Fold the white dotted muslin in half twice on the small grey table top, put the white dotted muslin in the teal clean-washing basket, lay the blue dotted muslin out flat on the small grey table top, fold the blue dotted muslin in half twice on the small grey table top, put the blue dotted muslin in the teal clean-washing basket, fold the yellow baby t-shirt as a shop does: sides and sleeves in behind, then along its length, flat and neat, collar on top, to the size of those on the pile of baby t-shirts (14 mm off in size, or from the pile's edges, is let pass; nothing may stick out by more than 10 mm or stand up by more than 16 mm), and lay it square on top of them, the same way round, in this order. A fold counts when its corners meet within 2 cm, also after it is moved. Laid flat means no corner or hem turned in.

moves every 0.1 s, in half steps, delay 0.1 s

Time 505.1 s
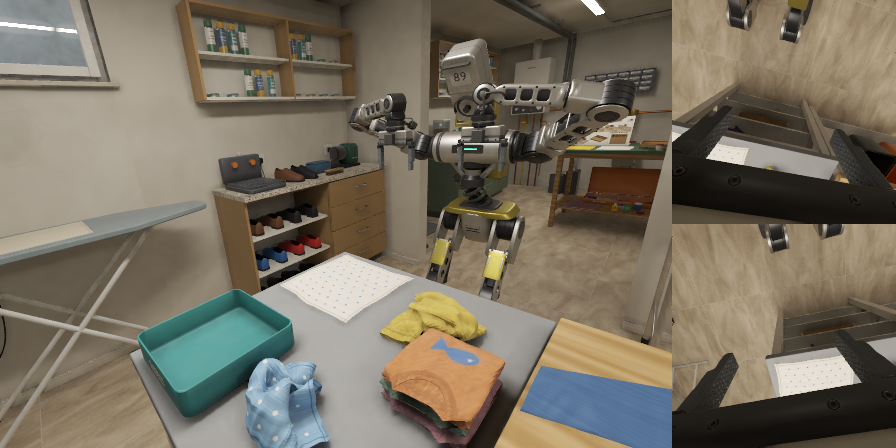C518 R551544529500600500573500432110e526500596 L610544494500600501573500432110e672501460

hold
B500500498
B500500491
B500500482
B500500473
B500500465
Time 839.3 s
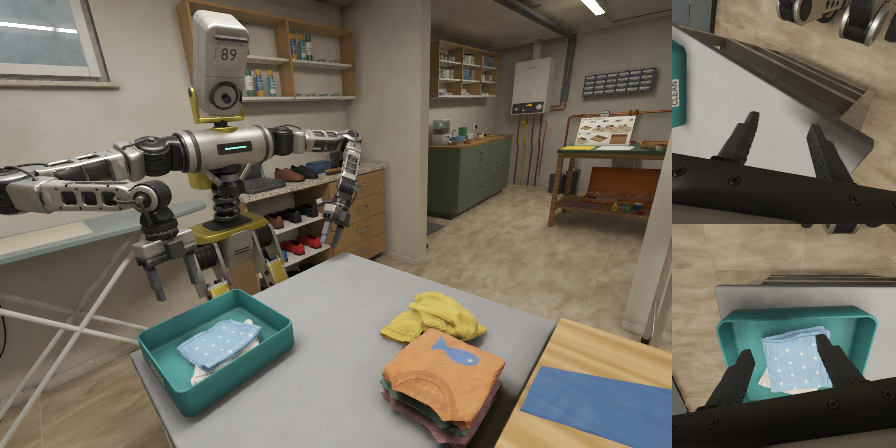C518 R407583406506600496554500584070e332522408 L487601498465582454549558565055e513522586

R501490516
R500498506500502500500
hold
hold
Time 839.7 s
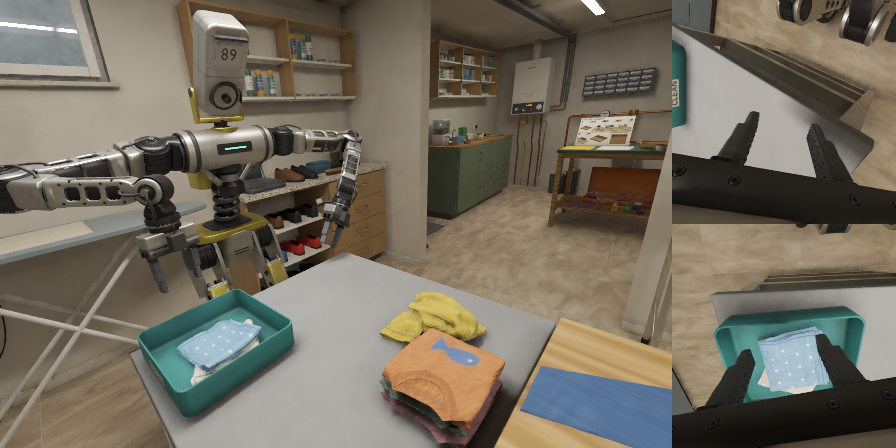C518 R407582408506600496556500583070e332521408 L487601498465582454549558565055e513522586

R504494504500492500500 L504490490502500496500
R508486508500484500496 L509480476502502490500
R513480513498476498500 L516468461501504484500
R515476517498472498500 L520462451501504482500
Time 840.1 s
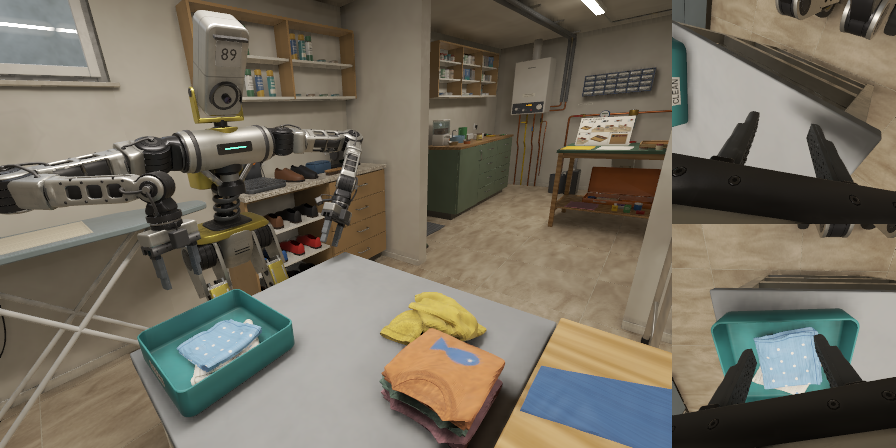C518 R409579410507600496547500588066e333522407 L489597494470584456554554565055e515521583

R519472517498468496500 L523458441501502480500
R519472517500466496496 L525460435501502480500
R517472519500466496500 L527462431501502478500
R519472519500466496500 L529464427501502478500e523480427
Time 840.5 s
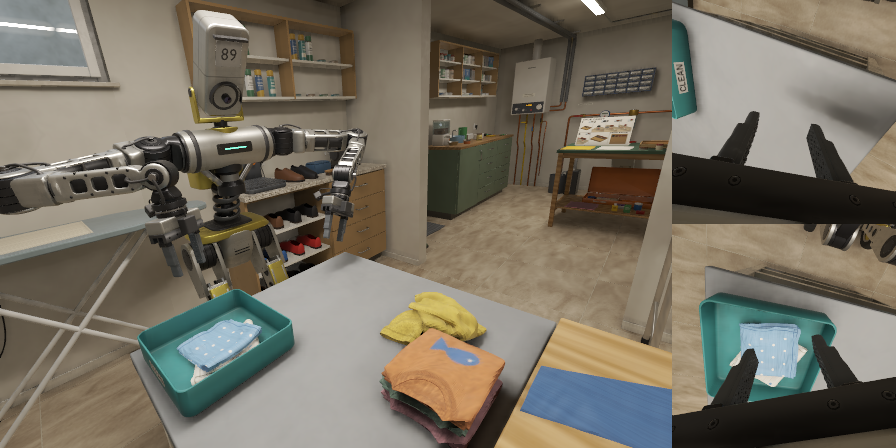C518 R413573414510599497524500597062e335522406 L494588480482588457563544564055e520520571

R519472519500466496500e516494491 L529468423501502478500e519478421
R519472519500466496500 L531474421501502480500
R519470519500466496500 L530480419501502480500
R519472519500466496500 L532482417499502478500
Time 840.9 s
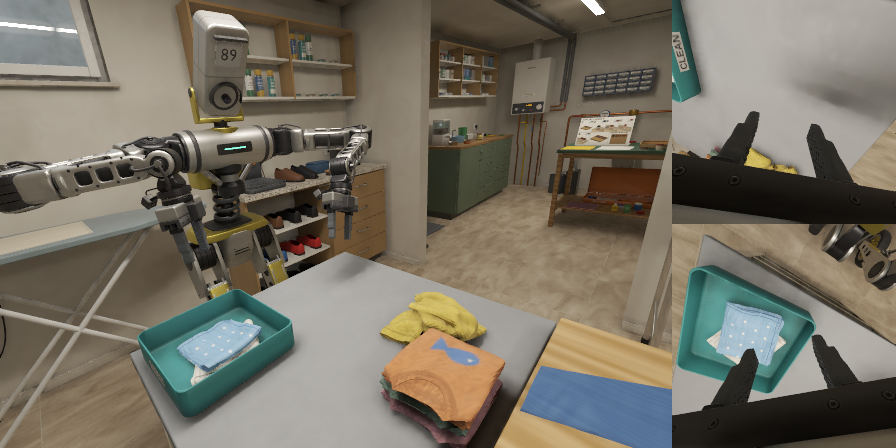C518 R417567418514599500499500600062e339521404 L500582463495591458570533564055e523516553

R519472517502466494500 L534484412499500478500
R521472515502466494500 L534486408499500480503
R523474513502468494500 L534486406497500480500e488488414
R523476513502468494500 L536488406497500480500
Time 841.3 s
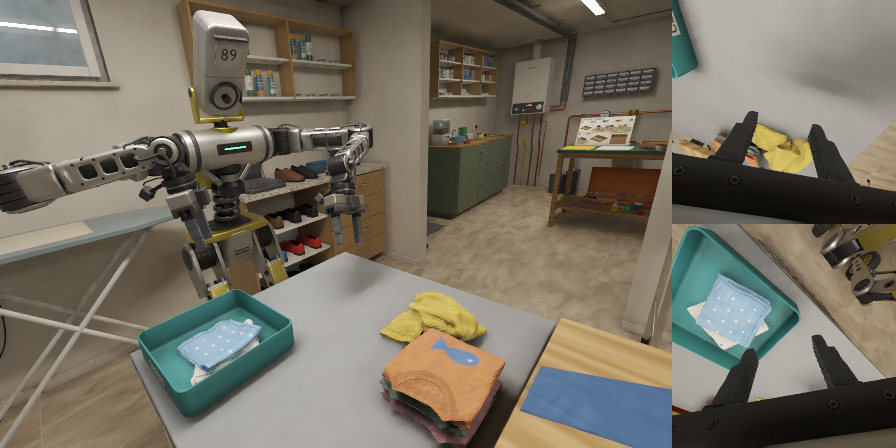C518 R421561421517598504474500596062e343521402 L507579443509590457574523563058e521515535

R521476511504468494500 L536490406497500480500
R520476509504468494500 L534492406497500482500
R520478507504470494500 L532496411497502482500
R518480509504474494500 L530498417497502484503
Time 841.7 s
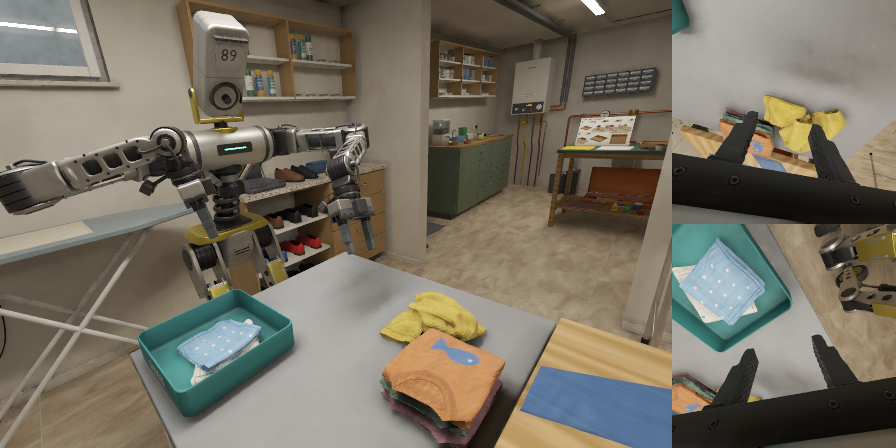C518 R426556423520597511452500588062e347521401 L514577423521587456577513562058e514515517

R516482507502478496500 L525498431497500488500e465506439
R512488505502484496500 L520498449496500490500e472500453
R506494502502492498500 L513502473e487500479
Re500500500 Le498502492
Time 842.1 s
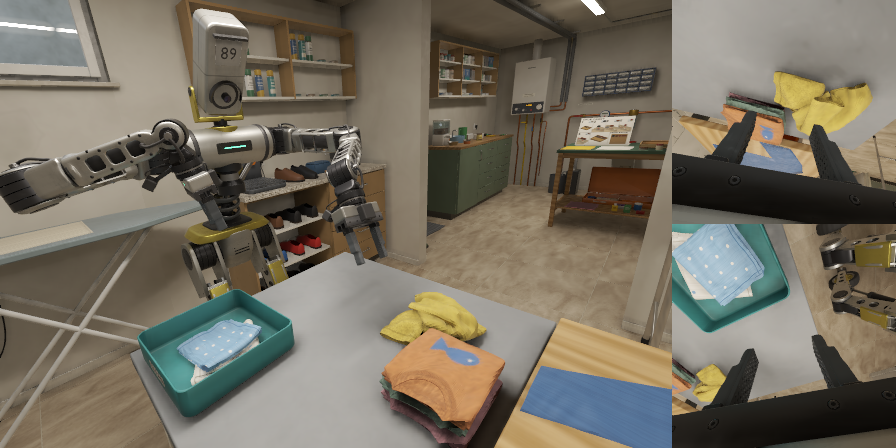C518 R428553424521597515441500581062e350521400 L518577412527585454578509562061e508516507

hold
hold
hold
L500500500
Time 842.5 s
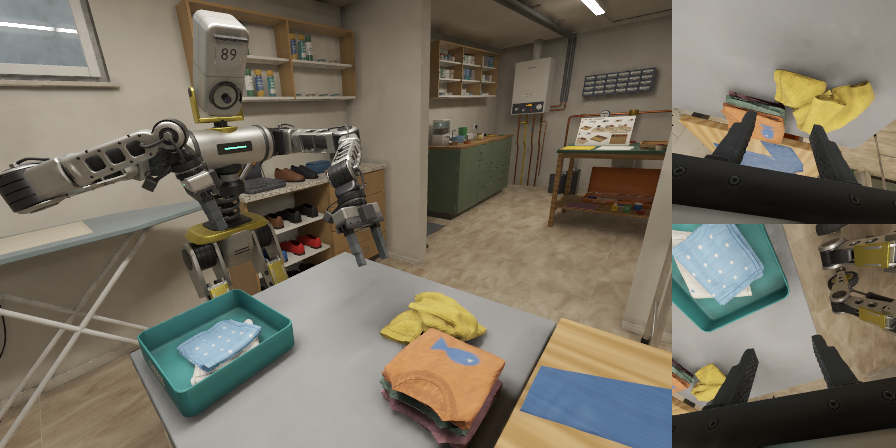C518 R428553424521597515441500581062e349520400 L519577412527584454578509562061e509516507

hold
hold
R500504500 L500504500
R500516500e500516500 L500516500e500518498
R500532500e500534500 L500534500e500534498
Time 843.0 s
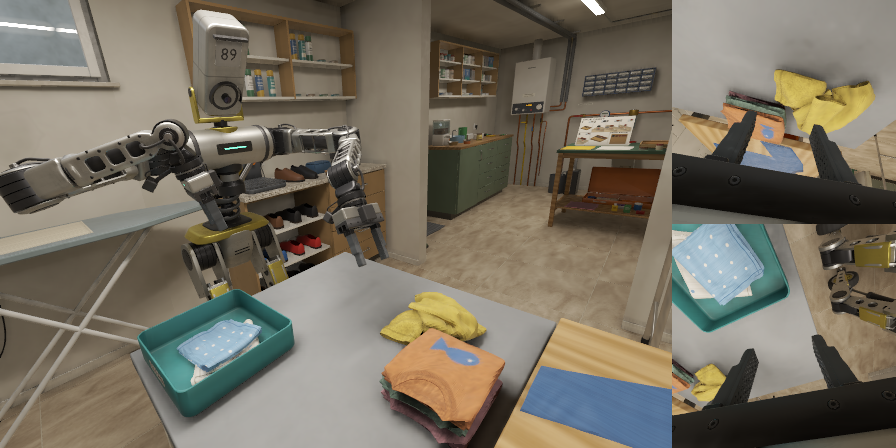C518 R428556424521597515441500581062e349521400 L519580412527584454578509562061e509517507

R500546500e498544500 L500548500e498544498
R500546500e498540500 L500546500e498542498
R500546500e498540500 L500544500e498544498
R500538500e500538500 L500536500e500538498
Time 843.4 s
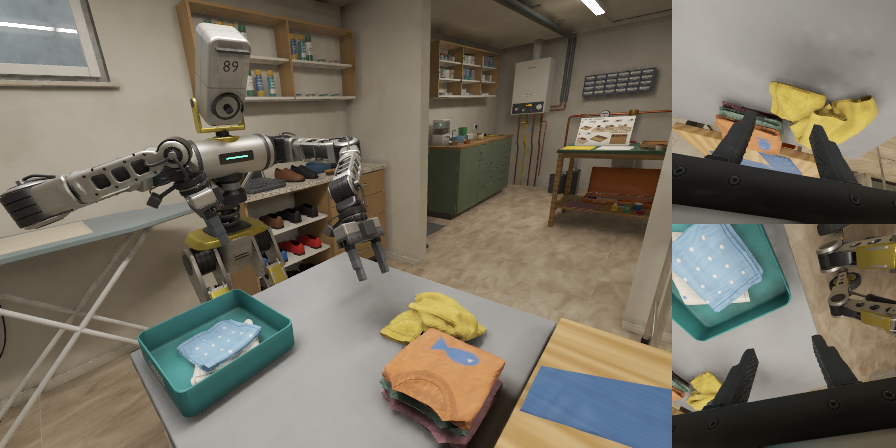C518 R428565424521597515441500581062e349531400 L519589412527584454578509562061e508527507

R500536500e500538500 L500536500e500536498
R500534500e500536500 L500534500e500536498
R500532500e500532500 L500532500e500534498
R500528500e502530498 L500528500e500528498
